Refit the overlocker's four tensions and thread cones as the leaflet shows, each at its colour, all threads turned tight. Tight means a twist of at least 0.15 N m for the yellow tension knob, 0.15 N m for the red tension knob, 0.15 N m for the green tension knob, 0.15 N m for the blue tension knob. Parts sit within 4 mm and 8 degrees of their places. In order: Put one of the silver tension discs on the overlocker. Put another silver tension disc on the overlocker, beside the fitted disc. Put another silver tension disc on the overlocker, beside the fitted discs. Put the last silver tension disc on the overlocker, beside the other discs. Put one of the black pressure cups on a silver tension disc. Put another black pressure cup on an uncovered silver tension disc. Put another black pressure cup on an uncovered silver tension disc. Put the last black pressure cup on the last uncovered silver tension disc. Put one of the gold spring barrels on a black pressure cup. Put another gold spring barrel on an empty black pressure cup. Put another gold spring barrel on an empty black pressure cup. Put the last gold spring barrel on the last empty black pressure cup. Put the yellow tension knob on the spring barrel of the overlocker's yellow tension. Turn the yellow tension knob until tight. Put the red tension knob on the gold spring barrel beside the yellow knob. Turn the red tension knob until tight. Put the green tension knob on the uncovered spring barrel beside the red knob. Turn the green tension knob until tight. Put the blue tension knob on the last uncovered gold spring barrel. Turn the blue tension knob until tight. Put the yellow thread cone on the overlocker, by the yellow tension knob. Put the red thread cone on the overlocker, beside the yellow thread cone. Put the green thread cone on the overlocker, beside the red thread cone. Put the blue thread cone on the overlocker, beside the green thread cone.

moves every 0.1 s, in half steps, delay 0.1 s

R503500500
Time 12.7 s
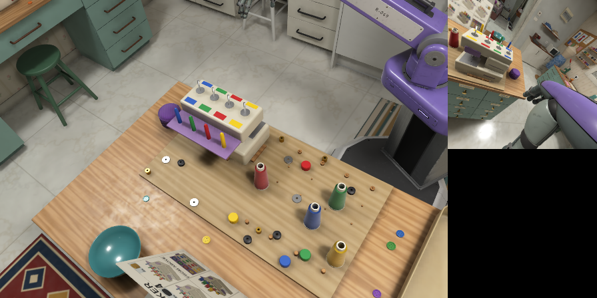C553 R511685535500600500410500457093t515490622i521603619m504605623r487605619l472601598e558644539

Rm500499500
Ri498500500m500485501r500493502l500498501
Ri496500500m500461494r500464501l501481507
Ri495500500m501442477r501441485l504457503
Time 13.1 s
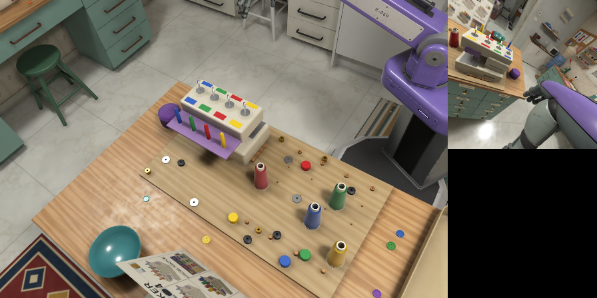C553 R511685535500600500410500457092t515490622i520603619m504590624r487596622l472597601e558644540

Rm502447465r503437465l509439482
Rm502468470r505459461l509450468
Ri499500500r503483470
Rm501497493r501497490l503492483
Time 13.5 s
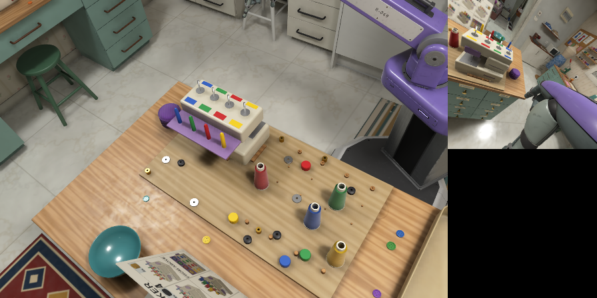C553 R511685535500600500410500457065t515490622i516603619m506537590r491532585l480535578e558644540

Rr500499497l502498494
R503496500r500499497
R503482500r500499496l501499498e477486490
R503466500r500499498e478470491
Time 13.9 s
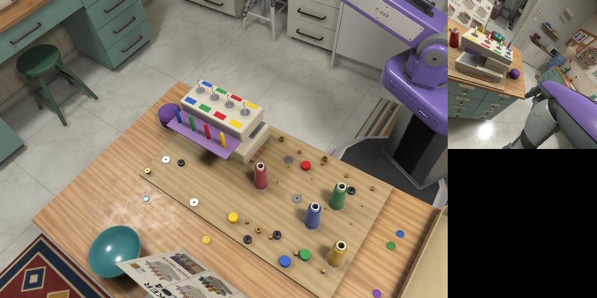C553 R511683535500600500410500457065t515490622i516603619m506537587r491532580l482532571e558642539

R503450500r500500498e477456492
R503446500e477452492
R503446500e477452492
R503454500e477458492
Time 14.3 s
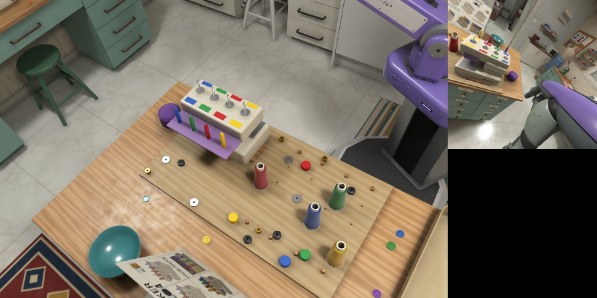C553 R511674534500600500410500457065t515490622i516603619m506537587r491531579l482532570e558634540

R503458500e478460491
R503466500e478468491
R504480502
hold
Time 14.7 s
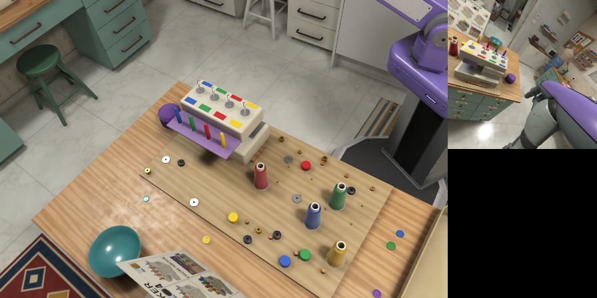C553 R511666534500600500410500457065t515490622i516603619m506537587r491532579l482532570e558625539

hold
hold
hold
R498494494t500503500i500498501
R494490482500502500500t500506500i500495502
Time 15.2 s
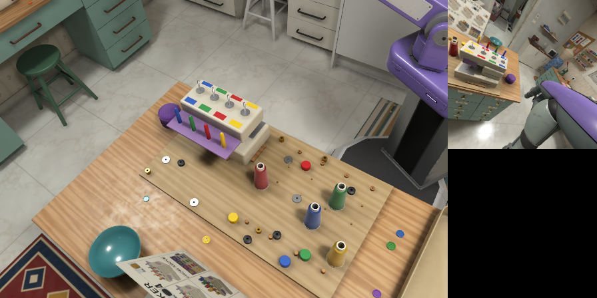C553 R511666534500600500410500457065t515490622i516603619m506537587r491532579l482532570e558624539

R485492464t500510500i499492502
R477500445498504501500t500511500i499490503
R468510427500506503500t500510498i499490499
R460516410500508503500t500511491i500491496
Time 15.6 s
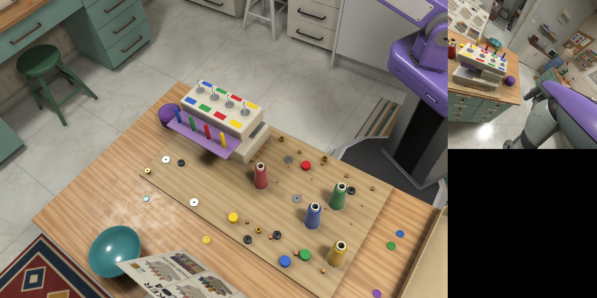C553 R507665526500600500409500459049t515501622i515594621m506537587r491532579l482532570e554624530

R456520401501508502500t500511487i500491490
R453522397498510501500t500509487i501491486
R452524399498510501500t501509491i501490488
R452524399500508503500t501506496i501495493
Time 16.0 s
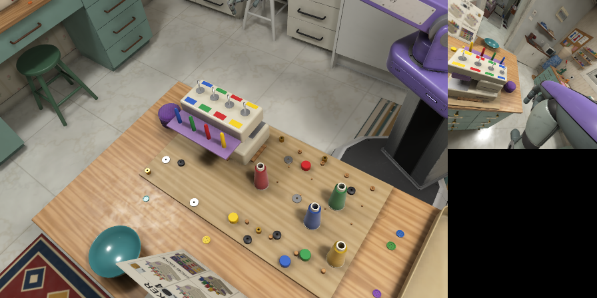C553 R497669506500600500406500465030t515514609i515581610m506537587r491532579l482532570e547628513

R449524398500508503500t501505497i501496497
R449522398498508504500t501503498i501497499
R446522398497508502500t500503499i500498499
R446518398498508501500t501508498i501493498m500498497r500499496l501500498
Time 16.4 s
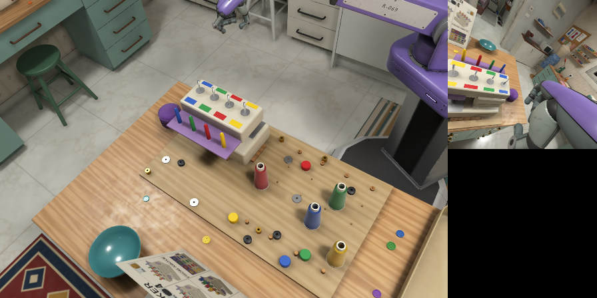C553 R487673486499600500405499470021t517520605i517576605m506537587r491532579l482532570e538631495

R445518399500510503500t500501500i500499500m500499500r500500499l500501500
R445518399500510503500t500499500m500500501
R446520398500508503500
R446522398500508503500l500500501
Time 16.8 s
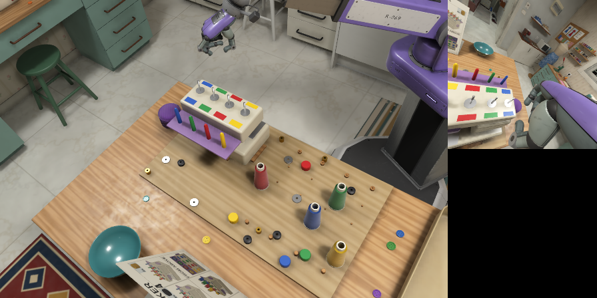C553 R476676468498600500403498476016t517523605i517573605m507536586r491531578l482532569e531633481

R449526398500508503500
R452528399498508504500
R456534398498508501500
R460538400498510501500
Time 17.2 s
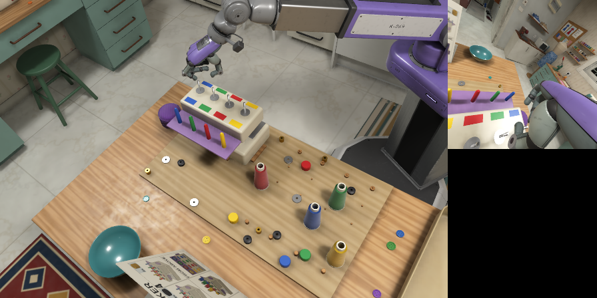C553 R464682445497600500402497482019t517521605i517574605m507536587r491532578l482532570e519638458

R462544399500510503500
R467548400498508504500
R473554400500508503500
R478560404500508503500
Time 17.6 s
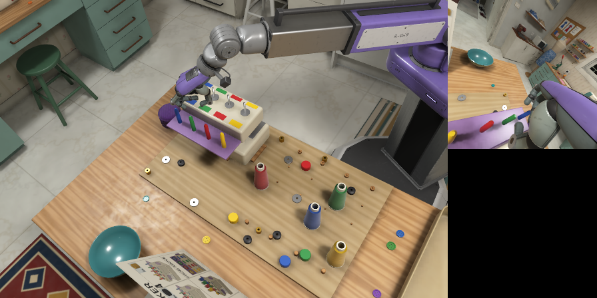C553 R456691425497600500401497488019t517521605i517574605m507536587r491532578l482532570e512646438

R481566407500508503500
R483568410500508503500
R484576412500508503500
R486582418498506501500
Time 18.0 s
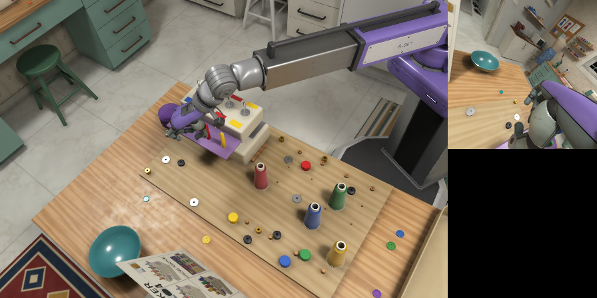C553 R452704406495600500400495494019t517521605i517574605m507536587r491532578l482532570e508658420

R488588427498506501500
R491594434500506503500
R495602446500504503500
R497602460498504501500
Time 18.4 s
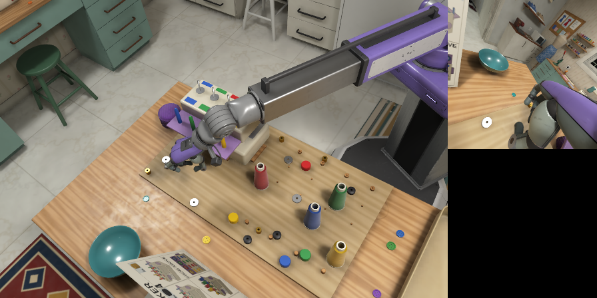C553 R450720392495600500400495498019t517521605i517574605m507536587r491532578l482532570e505669409

R498594474498502501500
R500578487
R500558497
R500540500
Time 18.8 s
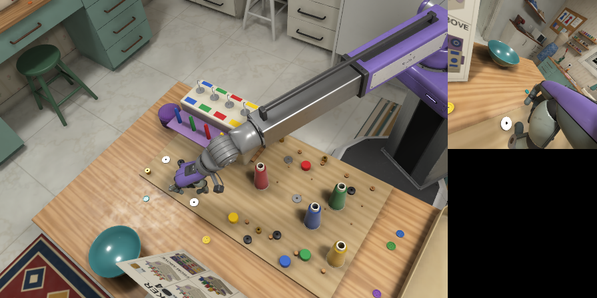C553 R449740386494600500400494499019t517521605i517574605m507536587r491532578l482532570e504688403

R501524502
R501512502
R501504502
hold
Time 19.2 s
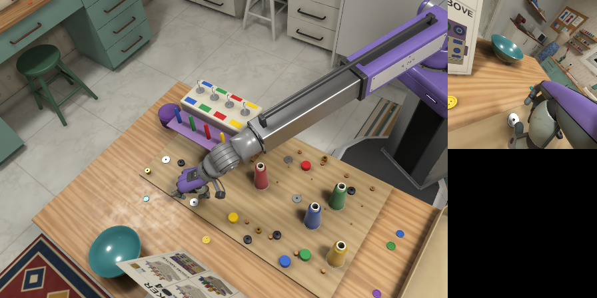C553 R449745386494600500400494499019t517521605i517574605m507536587r491532578l482532570e504691403

hold
hold
hold
R501500504
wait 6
R501518504
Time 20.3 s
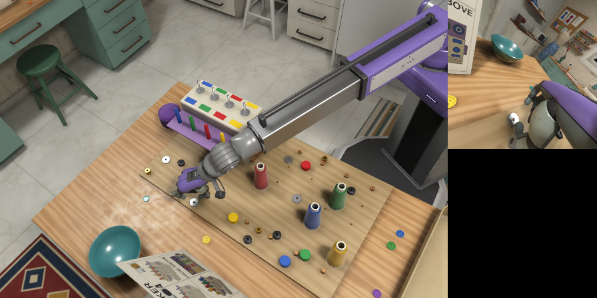C553 R449745386494600500400494499019t517521605i517574605m507536587r491532578l482532570e504691403

R500536507
R500544507
R501540504
R501530502
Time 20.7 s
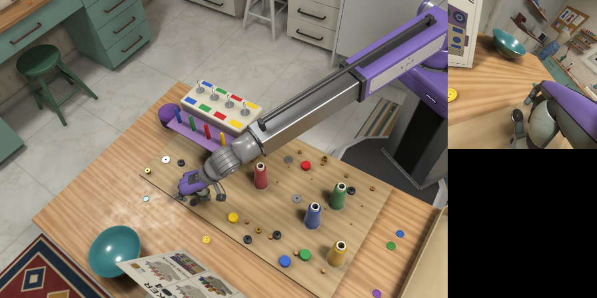C553 R449752387494600500400494499019t517521605i517574605m507536587r491532578l482532570e504698404

R501520502
hold
R502508503
hold
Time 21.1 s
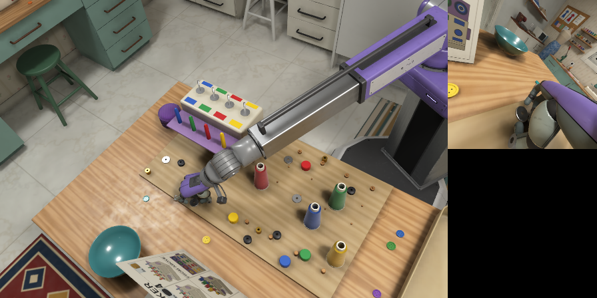C553 R449754386494600500400494499018t516522604i517574605m507536587r491532578l482532570e504700404

R501508502
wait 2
R500506503t501498501
R500504503t501501500i500498500
Rt501505499i500495500
Rt501509499i501492500
Rt501506500i500499500
